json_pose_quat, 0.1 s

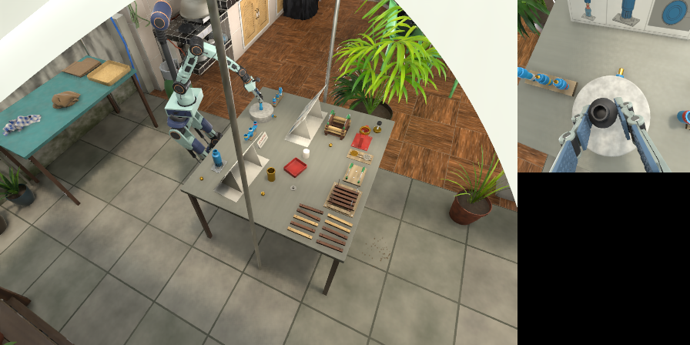R 585 123 175, 43 10 -90, 20 -98 -1, 40. Base. Camera 993 -1713 1638, -16 60 -79, 98 17 -7
{"arm": {"position": [0.585, 0.123, 0.175], "rotation": [0.029, -0.969, -0.096, -0.224], "gripper": 0.040}, "base": [0.000, 0.000, 0.000]}

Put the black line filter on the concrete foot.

{"arm": {"position": [0.585, 0.123, 0.169], "gripper": 0.030}}
